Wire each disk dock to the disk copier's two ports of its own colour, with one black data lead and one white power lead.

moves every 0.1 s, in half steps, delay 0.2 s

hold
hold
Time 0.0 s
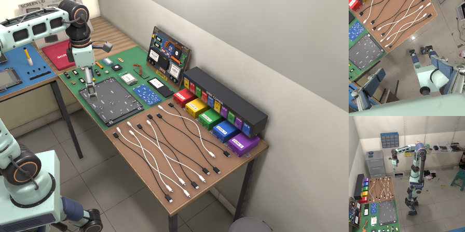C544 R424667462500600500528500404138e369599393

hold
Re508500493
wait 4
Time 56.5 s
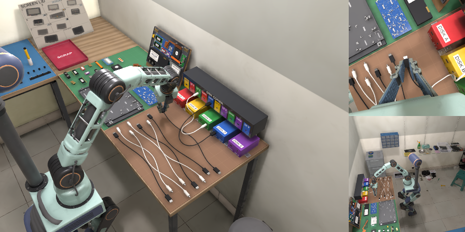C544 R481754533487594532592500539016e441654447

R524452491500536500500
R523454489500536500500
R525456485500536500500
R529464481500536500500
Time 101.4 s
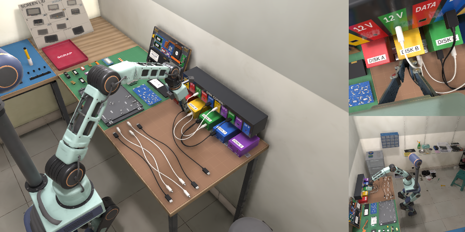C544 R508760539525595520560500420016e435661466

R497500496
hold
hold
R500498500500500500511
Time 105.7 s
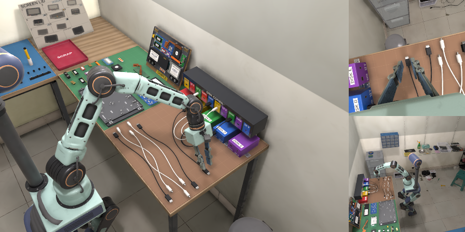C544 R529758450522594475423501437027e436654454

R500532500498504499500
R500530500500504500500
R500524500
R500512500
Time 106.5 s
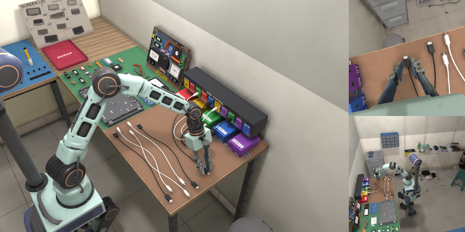C544 R528767450521594473421501439027e438657457

hold
hold
hold
hold
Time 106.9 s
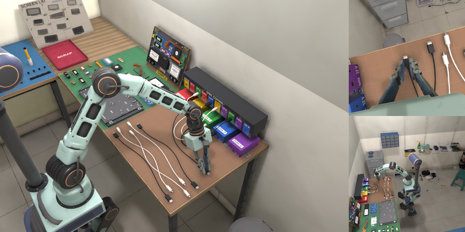C544 R528767450521594473421501439016e438657457

hold
R499486502
R498468508500496500500
R496444522500484500500
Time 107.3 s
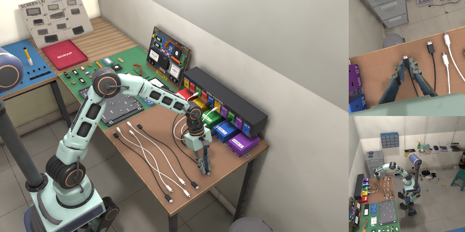C544 R528767450521594473421501439016e438657457

R492428536500474500500
R488418550500468500500
R483424560500464500500
R478436571499464502500
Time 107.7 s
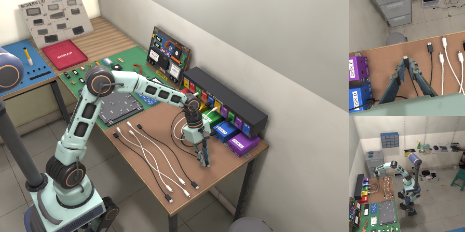C544 R527754456525594477430501429016e430651452

R473448580499464502500
R473464587500464500500
R470474592500464500500
R468484596500466500500
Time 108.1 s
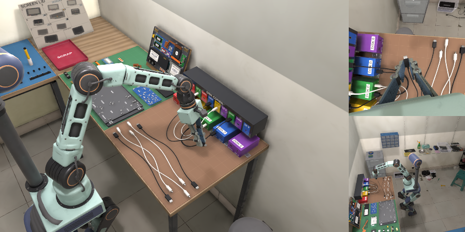C544 R523741470530594483449501414016e425647450

R467492597500466500500
R465496598500464500500
R466496597502464501500
R467496595502466501500
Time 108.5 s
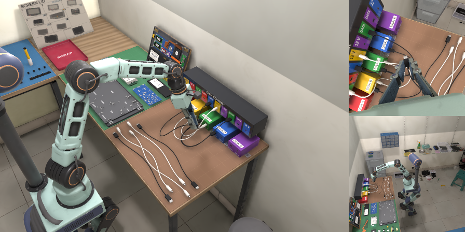C544 R515737493534594492477500403016e421647452

R466496597502466501500
R465496598500464500500
R466494597500464500500
R466494597502464501500
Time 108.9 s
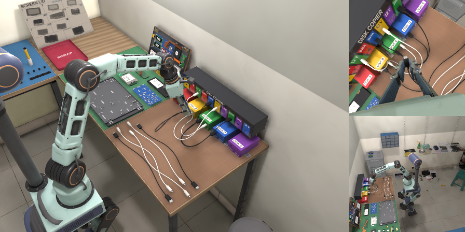C544 R508736512534594501500500400016e421648455

R468496596503466499500
R467496597503466499500
R467496597500464500500
R475500595500464500500
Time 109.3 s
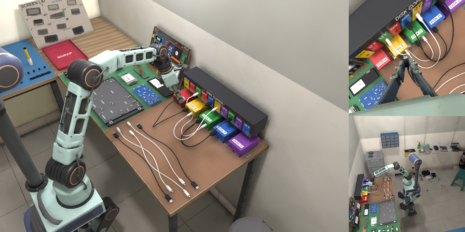C544 R500735535533594511530500405016e422653463

R489508590502468501500
R515520571503472499500
R538528551503478499500
R541524535503488499500
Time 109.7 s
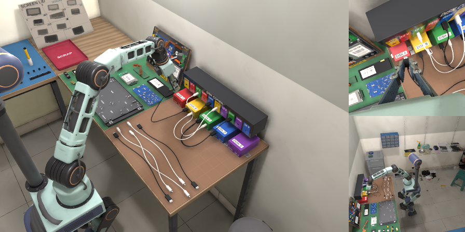C544 R496736556529594518553500415016e427662472

R531514523502494501500
R515504511
hold
R500500500501500498500
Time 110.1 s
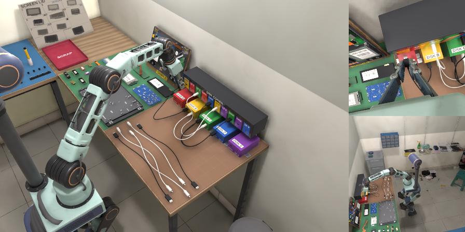C544 R503740563527594521560501420016e434670476

R500500500
hold
hold
hold
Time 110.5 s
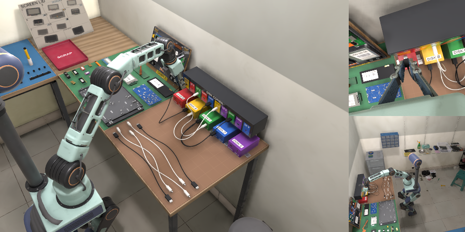C544 R503740563527594522561501420016e434669476

R503500499
R504500500
R505500503
R505500504
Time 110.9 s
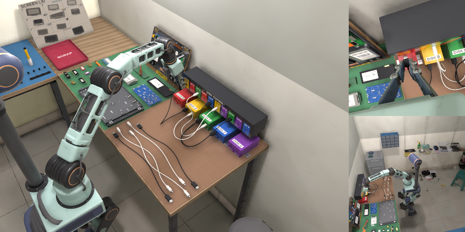C544 R504740563528594522560501420016e434670476

R506500505
R508500506
R512500508
R515498511
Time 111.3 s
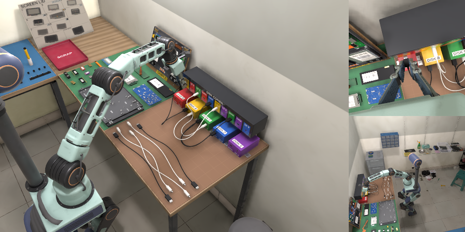C544 R505740563528594522560501420016e435671477

R520500514
R524500516
R521500512
R517500510
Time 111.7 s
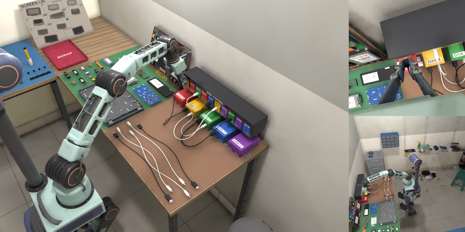C544 R507740565526594521560501420016e438677480

hold
hold
hold
R507500503
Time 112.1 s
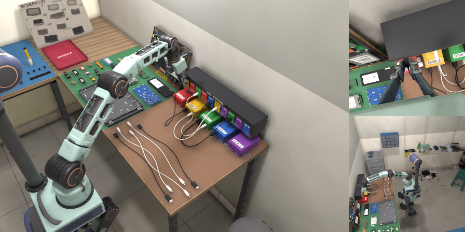C544 R507740565526595520561501420016e438677480

R499500497
R497500496
hold
hold
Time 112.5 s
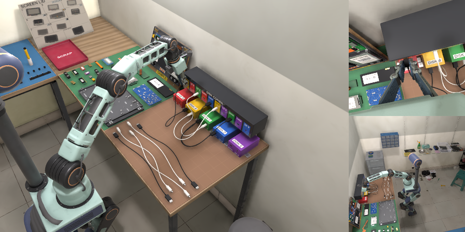C544 R507740565527594522561501420016e437674478

hold
R501498498500500500511
hold
hold
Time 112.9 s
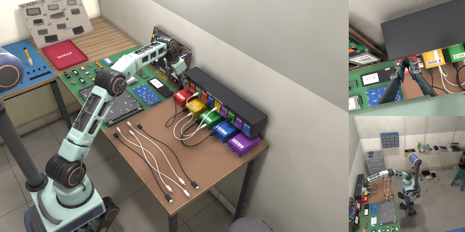C544 R507740565528594522561501420017e436673478

R500500500
hold
hold
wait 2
R496486498
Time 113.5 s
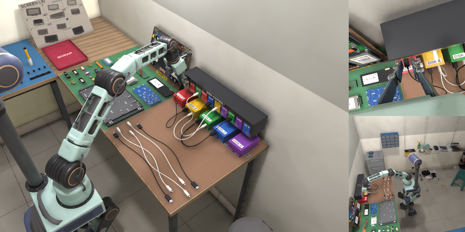C544 R507740565528594522561501420027e436673478

R493470492499504502500
R490460469499514502500
R492464446500524500500
R498478420500532500500
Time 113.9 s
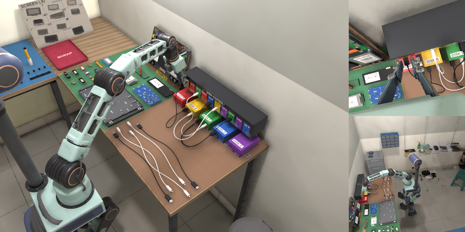C544 R506735562528594520557501418027e435670476

R507496401499534502500
R512506395497534501500e465450457
R511506392498534499500
R507506395500534500500
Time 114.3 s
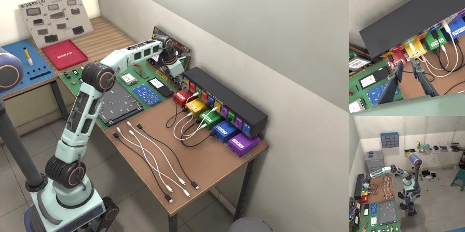C544 R507733542532594513535501406027e427658466

R511506392499534502500
R509506396497534501500
R508506398497534501500
R509508396497534501500
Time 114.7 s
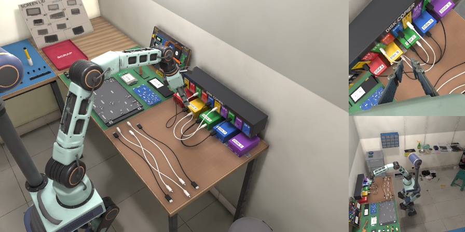C544 R508734522534594506513502401027e423651459

R511512397500534500500
R509518396500534500500
R509520396497534501500
R508522398497534501500
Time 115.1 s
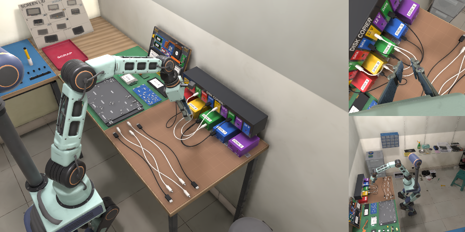C544 R510737496534594497484502401027e418645449

R509526400498534499500
R508526398500534500500
R509526400499534502500
R509526396499536502500
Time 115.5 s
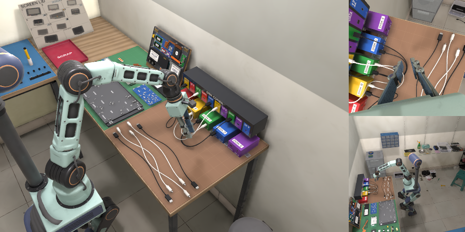C544 R512742474532594488460502408027e418643445

R508528398498534499500
R507526400498532499500
R507526401500534500500
R508536404500534500500
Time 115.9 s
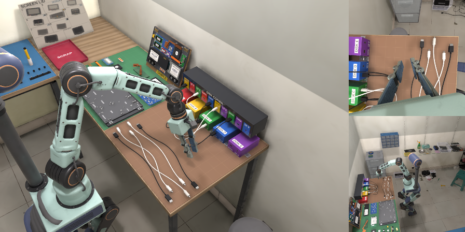C544 R514748451527594480438501422027e420643442

R506542417499532502500
R505538443497524501500
R503530466498516499500
R500516487
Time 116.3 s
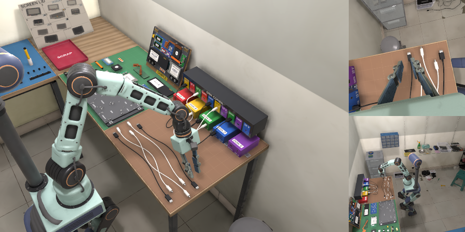C544 R515755435522594475423501437027e424644443

hold
R500500500500500500500
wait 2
R501508503
R501520503
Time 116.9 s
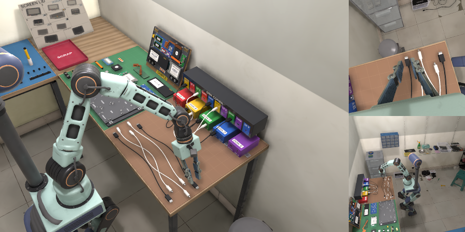C544 R516758432521594473419501441027e427646444

R500530500
R500532500
R500530500
R500524500
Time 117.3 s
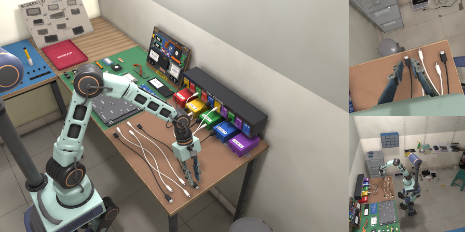C544 R516763432521594473420501441027e429648447

R498512499
R500504500
hold
R500502500500500500473
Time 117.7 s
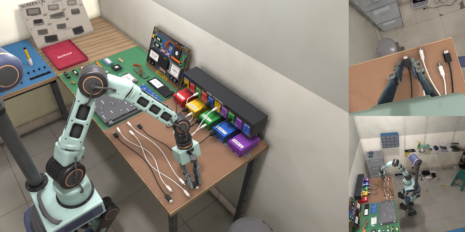C544 R516767432521594473420501441027e431649448

hold
hold
hold
hold
hold
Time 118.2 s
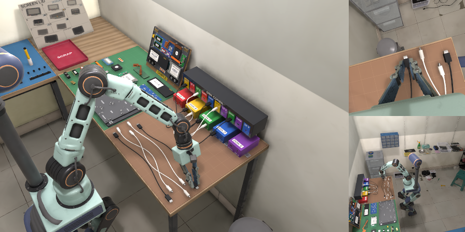C544 R516767432521594473419501441016e431649448

hold
hold
R502486501500496500500
R505472504500492500500
